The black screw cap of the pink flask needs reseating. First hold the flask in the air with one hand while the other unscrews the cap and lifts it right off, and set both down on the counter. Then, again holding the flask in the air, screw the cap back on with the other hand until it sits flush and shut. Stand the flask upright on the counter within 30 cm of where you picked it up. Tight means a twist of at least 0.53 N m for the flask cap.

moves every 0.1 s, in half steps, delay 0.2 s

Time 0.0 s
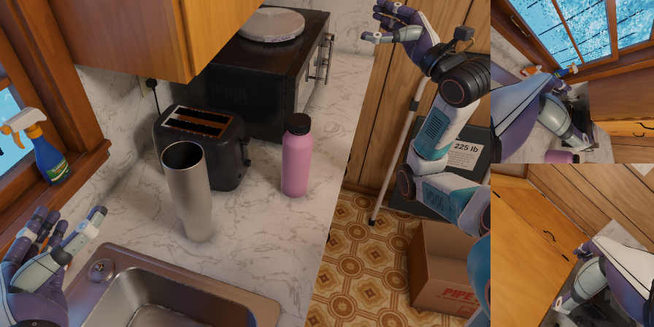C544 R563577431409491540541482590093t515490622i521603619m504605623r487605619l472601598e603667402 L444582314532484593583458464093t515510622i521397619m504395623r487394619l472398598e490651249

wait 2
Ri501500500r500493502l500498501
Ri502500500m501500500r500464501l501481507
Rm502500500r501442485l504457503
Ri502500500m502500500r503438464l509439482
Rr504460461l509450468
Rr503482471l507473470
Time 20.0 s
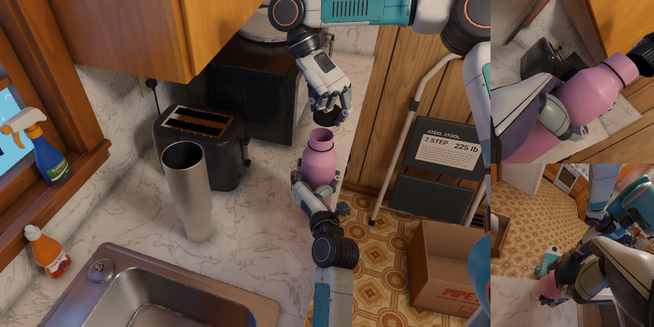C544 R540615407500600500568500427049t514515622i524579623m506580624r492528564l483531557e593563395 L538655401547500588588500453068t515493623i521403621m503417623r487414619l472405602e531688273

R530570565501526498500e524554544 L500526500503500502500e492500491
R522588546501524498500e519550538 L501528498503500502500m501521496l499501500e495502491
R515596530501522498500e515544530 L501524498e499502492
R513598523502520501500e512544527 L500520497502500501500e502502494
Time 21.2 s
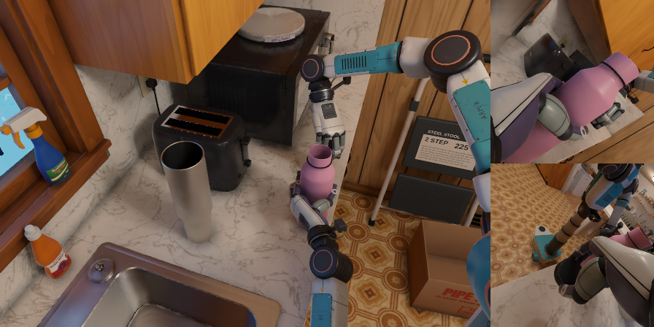C544 R552670434501600500523500403049t515515622i524579623m506579624r492528564l483531557e601594413 L538667401547498588588503453068t515493623i521403621m504417623r487414619l471405602e529689269

R503556500500506503500e496526505
R500536500
R500526500
R500522500
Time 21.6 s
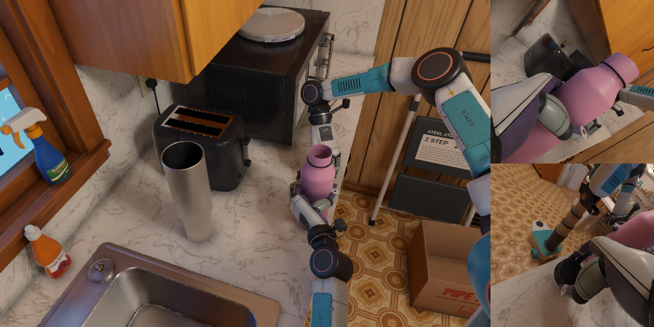C544 R552687434501600500516500401049t515515622i524579623m506579624r492528564l483531557e599603415 L538667401547499588588503453068t516493623i521403621m504417623r487414619l471405602e529689269

R500522500
R500522500
R501522498
R500520500t506548478
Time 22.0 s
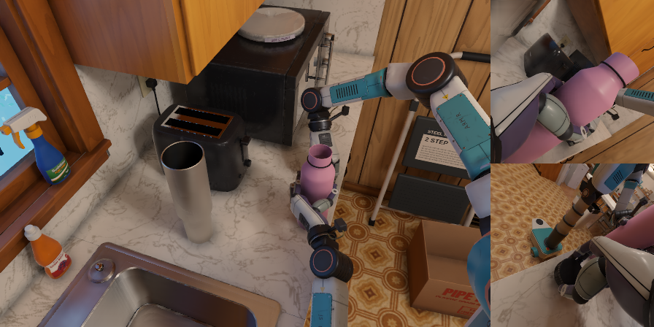C544 R552693435500600500516500401049t515515622i524579623m506579624r492528564l483531557e597606415 L538667401547499588588503453068t516493623i521403621m504417623r487414619l471405602e529689269

R500512500
Lt502447480i499524502l501501500
hold
Ll501500500
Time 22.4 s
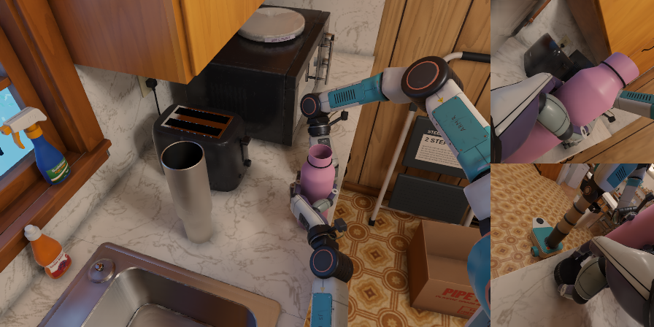C544 R552697434500600500516500401049t516515623i524579623m506579623r492528564l483531557e595607415 L538667401547499588588503453068t516493623i521403621m504417623r487414619l471405602e529689269

R501504498t504540485i497478496m500478493 Lt500458489i499518503m501516497r501504500l500498499
R501502498t501514498i499492500m500492499r500500499 Lt500485498i500506501m500506499r500501500l500499500
R502500501t500499500i500501500m500501500r500500499 Lt500501500i500499500m500499500r500499500
R502500501498502499500r499500500
Rm500501500r499500500 Lm500499500r500499500l499499500
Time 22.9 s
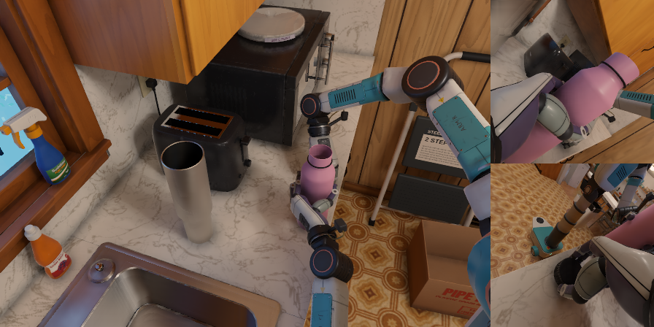C544 R552697434500600501516501401050t516515623i524579623m506579624r492528564l483531557e596607415 L538667401547498588588503453069t516494623i522403621m504417623r488414619l472404602e529689269

Rt500500499i500501500m500501500r500500499 Lt500499500i499500500r500499500
Rt500498500i500503500m500503500r500500499 Lt499500500i500498499m500497500r500497500l500498499
Rt500495499i500507500m500506499r500500503l500500503 Lt499505499i500495498m500491499r500492500l500496498
Rt500493499i500509499m500508499r500501506l500500505 Lt499509499i500495498m500486499r500491500l500496498
Rt500493500i500510499m500509500l500501510 Lt499512499m500486500r500488500l500496498
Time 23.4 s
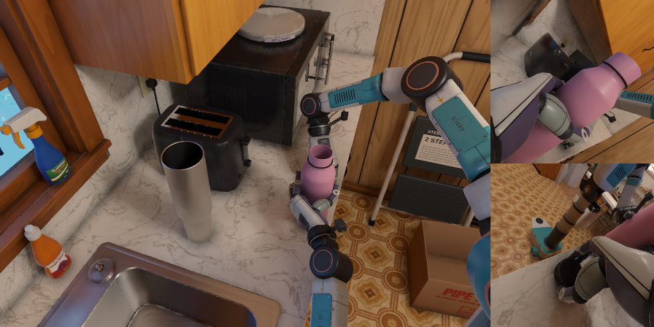C544 R552697435500600500515500401055t516512622i524582623m506582624r492528565l483531557e595608415 L538667401547499588588503453075t516497623i521400620m504414623r488412619l472404601e529689269

R501498498t499493500i500510498m500510500r499503506l500501506 Lt500510500i500499500m500488500r500488500
R501490498i499506499m500507500r499502505 Lt500505500
R501482498t500498500i499502500m500503500r499502504l500501502 L500498497i500501501
R500478500i500499500m500499499r500501503l500501502 L491498483e480494484
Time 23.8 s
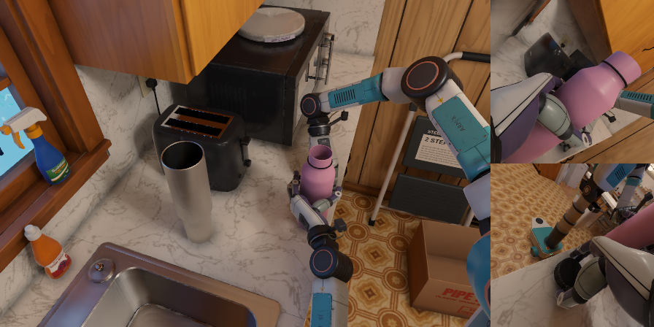C544 R552697435500600500515500401074t515504622i524593622m506593623r492530572l482531564e596607415 L538667401547499588588503453093t515509622i521395618m504398623r487398620l472399599e529689269

R500478500i500498501m500498500l500501502 L482498465498500499500
R500478500i500498501m500498500r500500502l500500505 L473498448497500498500
R501478498l500500504 L467498438497500498500
R501480498m500499500l500500502 L471498446
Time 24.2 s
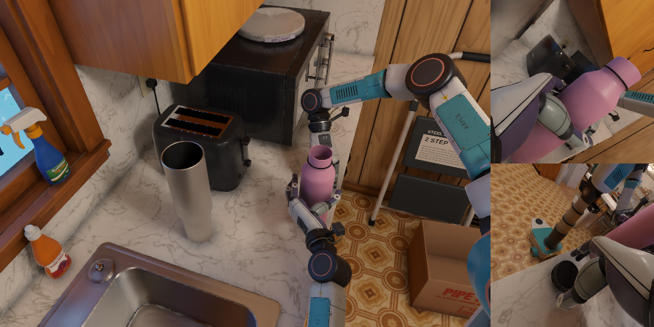C544 R552693435500600500515500401078t515502622i524595622m506595623r491532576l482532566e597606415 L536667398547499588588502453093t515510622i521396619m504395623r487394619l472399599e525688266

R500482500i500499500l500500502 L481500462498500499500
L492500481e482492481
R501496498 L498500493e488494493
L498498499e497498498
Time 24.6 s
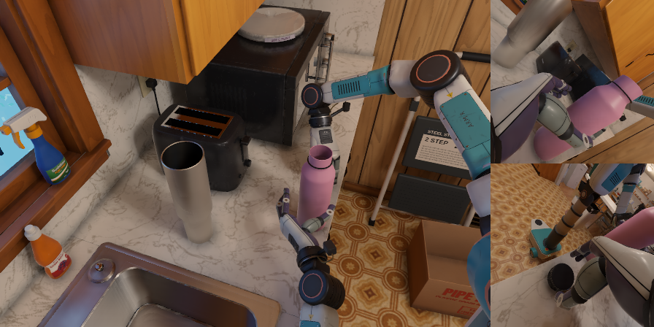C544 R552689434500600500515500401077t515502622i524593622m506593623r491532578l482532569e599604415 L530667386547500588588500453093t515510622i521396619m504395623r487394619l472399599e519687255

Le501500498
hold
R500500500
hold
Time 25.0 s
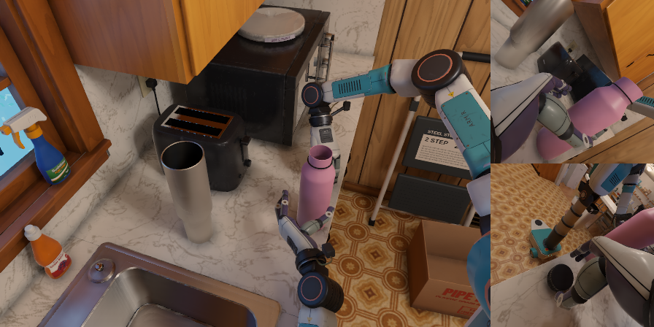C544 R552688434500600500515500401076t515502622i524593622m506593623r491532578l482532571e599604415 L529667385547500588588500453093t515510622i521396619m504395623r487394619l472399599e518686254

hold
hold
L501500498
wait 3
R500504500 L507498511
R500512500 L517496524
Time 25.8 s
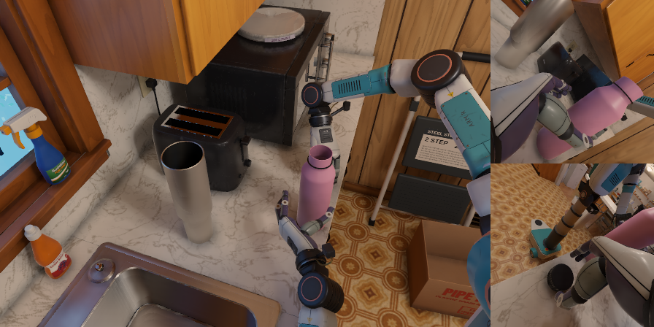C544 R552688434500600500515500401076t515502622i524593622m506593623r491532578l482532571e599604415 L529667385547500588588500453093t515510622i521396619m504395623r487394619l472399599e518687253

R500518500 L524496534502502501500
R501522498 L526498538
R500524497 L524498540500500500500
R498522499 L523498539e515496542
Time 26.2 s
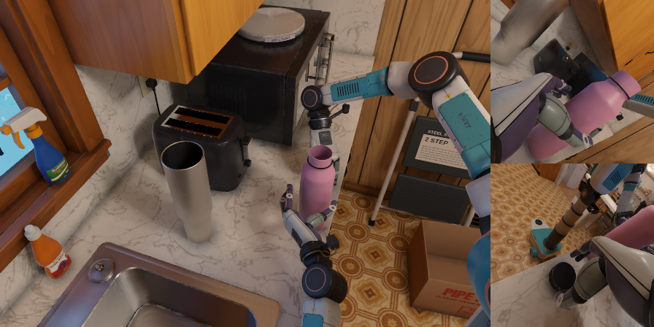C544 R552691434500600500515500401076t515502622i524593622m506593623r491532578l482532571e598605415 L533667391548500588588500452093t515510622i521396619m504395623r487394619l472399599e521687258

R498516499 L519498533e507492533
R498510499 L514498524e503492525
R500504497502498501500 L508498512e497492513
R501502498 L503500505e492492507
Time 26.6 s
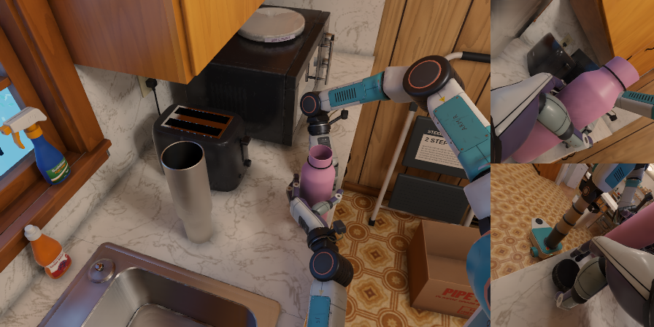C544 R552696434500600500515500401076t515502622i524593622m506593623r491532578l482532571e596607415 L538667399547500588588500453093t515510622i521396619m504395623r487394619l472399599e524687267

R500500500500500500500 L502500501e495494503
R500500500 Le498498499
hold
hold
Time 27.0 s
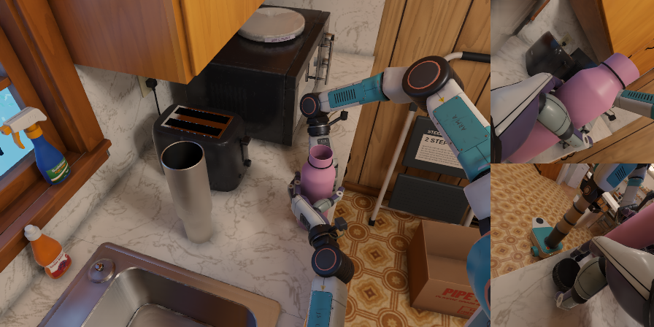C544 R552697434500600500516500401076t515502622i524593622m506593623r491532578l482532571e596607415 L538667401547500588588500453093t515510622i521396619m504395623r487394619l472399599e523685269

Rt500502500i500493501m500498500 Lt500497500m500502500r500502500l500501501
Rt500505500i500489501m500495500 Lt500494500m500505500r500505500l500503502
Lr500505500
Rt500504500i500494500m500495500 Lt500495500m500505500r500504500l500503502
Rt500503500i500495500m500495500 Lt500495500m500505500r500504500l500504502
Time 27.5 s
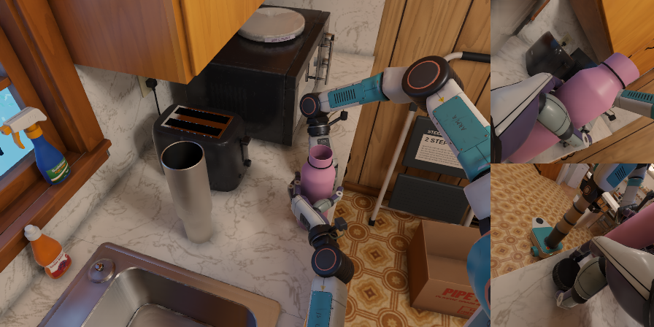C544 R552697434500600500516500401068t515504622i524585623m506590623r491532578l482532571e596607415 L538667400547500588588500453093t515506622i521396619m504398623r488397620l472401600e523685269

Rt500503500i500495500m500495500 Lt500495500m500505500r500504500l499500500
Rt499503500i500495500m500495500 Lt500495500m500505500r500504500l500499500
Rt499504500i500495500m500495500 Lt500495500m500505500r500504500
Rt499500500i500501500m500495500 Lt500495500m500505500r500504500l500499499
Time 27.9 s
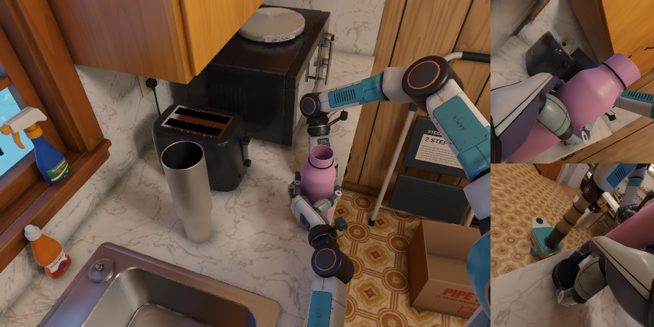C544 R552697434500600500516500401058t515508622i524579623m506585623r491532578l482532571e596607415 L538667400547500588588500453085t515500622i521396619m504404623r488403620l472403601e523685269

Rt500499500i500501500m500495500 Lm500505500r500504500
Rm500495500 Lt500497500m500505500r500504500
Rm500495500 Lt500497500m500505500r500504500
Rm500495500 Lm500505500r500504500
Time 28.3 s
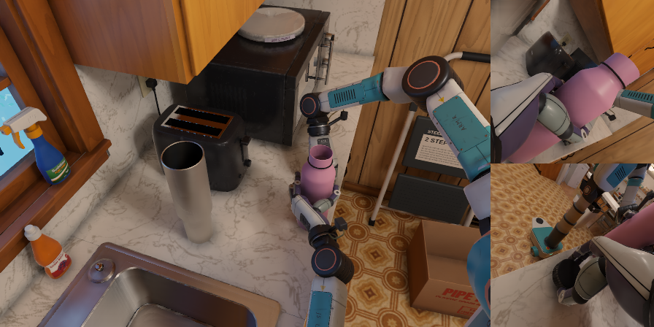C544 R552697434500600500516500401056t515508622i524579623m506579623r491532578l482532571e596607415 L538667400547500588588500453077t515495622i521396619m504410623r488407620l472401600e523685269

Rt501520498i499491500m500492498r500499498l501500499 Lt500494500i500505501m500502500r499500500
Rt503539490i498481497m500483494r500499496l501500497 Lt501474497i499514503m500507499r500503500l500501501
Rt505552481i498474495m499476490l502499496 Lt503456490i499524504m500512498r500505500l500502501
R501496498t505549481i498474494m499474490r500499496l502499496 Lt504453486i499523503m501516497r501508500
R501480498t505550479i497471493m500471489r500499496l502500496 Lt504452484i499525502m501522496r501509500l500503501
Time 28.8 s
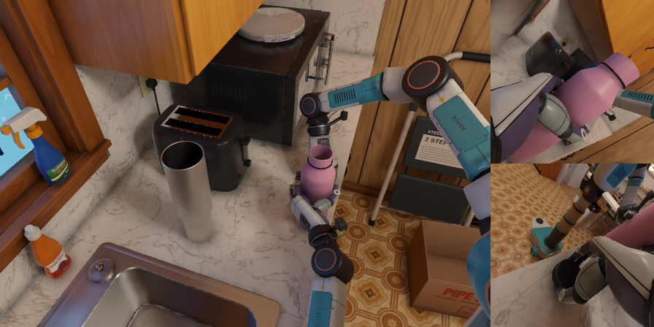C544 R552697434500600500516500401051t515511622i524577623m506576623r491531577l482532569e596607415 L538667400547500588588500453071t515492622i521401620m504412623r487409620l472401600e523685269

R501458498r500499496l502500496e510476497 Lt504450482r501509500l500502501
R500432500500498500500r500499496l501499496 Lm500520497r500509500l499500500
R500410500500494500500r500499496l501499496 L501496498i500522502l500498499
R501398498500494500500 L501486498t504448481m500518497r500508500l500499500
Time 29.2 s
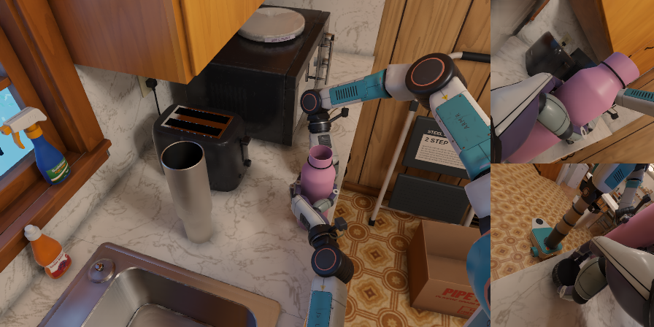C544 R552692434500600500516500401049t515513623i525577623m507577623r491530573l483531564e597605415 L538667401547500588588500453066t515492622i521407622m504415622r488411619l472403601e523685269

R500394497500494500500r500499496l500500498 L501476498e478480505
R498394496498492499500 L501468498e465468508
R496394492500490497500r500499496l500501498 L498466499e461464510
R496396486501488498500 L500468500r501508500l500502501e464464510
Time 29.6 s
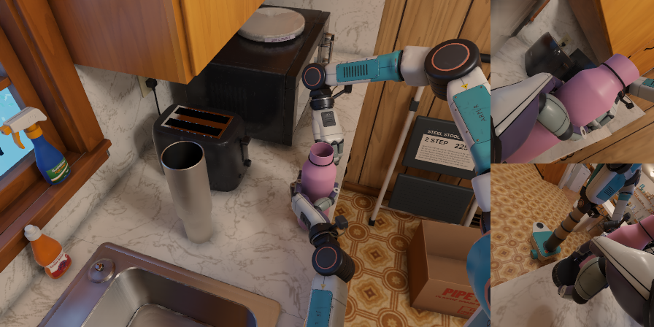C544 R552671434499600501520501402049t515513623i525577623m508577623r492529569l484530560e604597414 L539664401547500588588500453067t515493623i521405622m503416622r487413619l472402600e521683270

R495396481498488499500t506550478r500500496 L501468498e473470509
R493394479498486499500 L501468498
R492396478500486500500 L501472498
R492396475500486500500e486448476 L501482498
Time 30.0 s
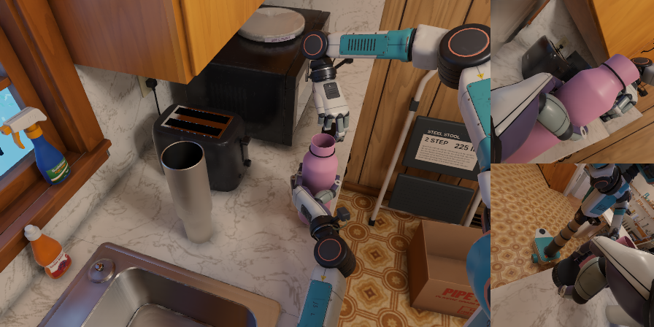C544 R551647431500600500528500404049t515513623i525577623m508577623r492528566l483531557e605588411 L538658400547500588588500453067t515493623i521405622m503416622r487413619l472403601e514676271

R491398473498486499500e468420457
R486406460498484499500e456400437
R478418444501482498500e455402425
R470446425501480498500e476440450
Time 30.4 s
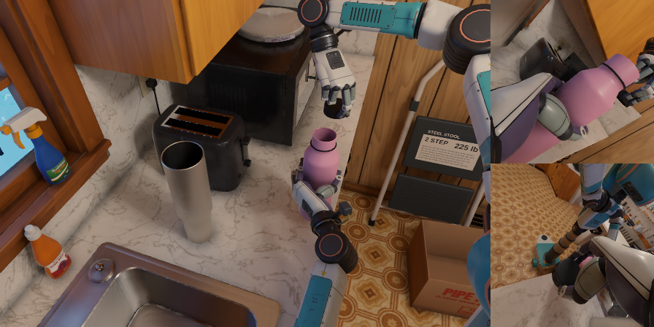C544 R549624426499600500539500408049t515513623i525577623m508577623r492528565l483531557e601575405 L539654401547500588588500453067t515493623i521405622m503416622r487413619l472403601e513675272

R466476411500478500500e498484486
R469496414500478500500e503506505
R471502424500480500500t507550478r500501497e498514512
R479506443497480500500e493516515 Li499522502m501517498l500502501
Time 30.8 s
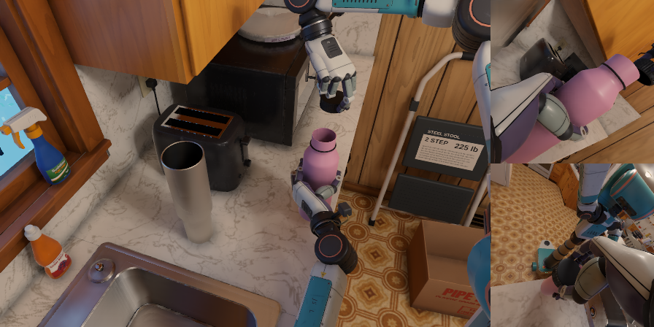C544 R542612411500600501553501415049t515513623i525577623m508577623r492528565l483531557e596562394 L538654400547500588588500453067t515493623i521405622m503416622r487413619l472403601e513675272

R489510466497478500500e492518514
R495514483499476502500e490514510 L502498501
R498516493499474502500
R498514496500478500500
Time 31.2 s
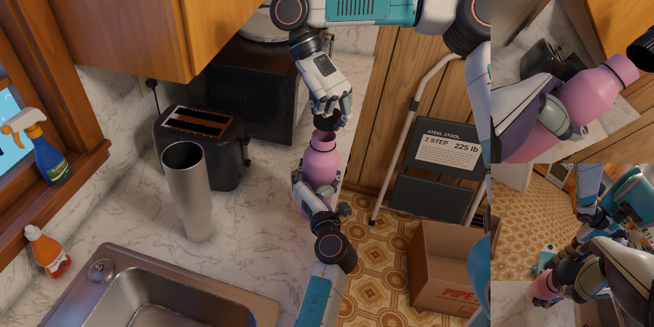C544 R538613398500600500566500425049t516513623i525577623m508577623r492529564l483531557e595565396 L538654400547500588588500453067t515493623i521405622m503416623r487413619l472404601e513675272

R501508498500484500500t505547480i495472493m498472489
R503504500t505544483i496474495m498474491
R501504498500498500500l501500500
Rt503537487i497478496m499478493
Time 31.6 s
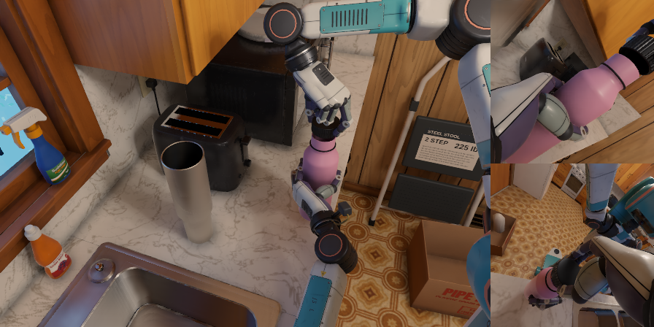C544 R537616397500600500578500437049t517513623i525577623m507577623r492529564l483531557e593566397 L538654400547500588588500453067t515493623i521405622m503416623r487413619l472404601e513675272

Rt501537487m499479493
hold
Rl500500501
R503498500502500501500
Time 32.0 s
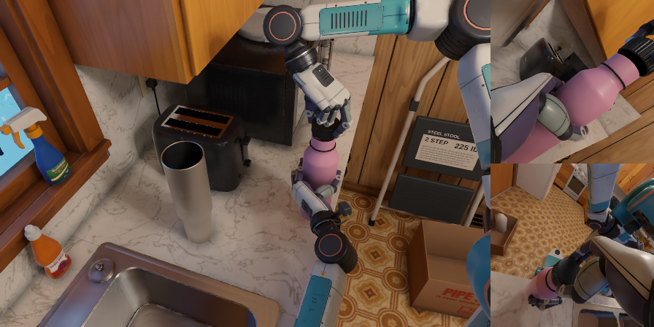C544 R537617397500600500578500438049t519513623i524578623m506576623r492529564l483531556e593566397 L538654400547500588588500453067t515493623i521405622m503416623r487413619l472404601e513675272

R504500495507500508500
R507502491512500514500t499537488
R510504490512500517500e537492499
R509508492510500513500
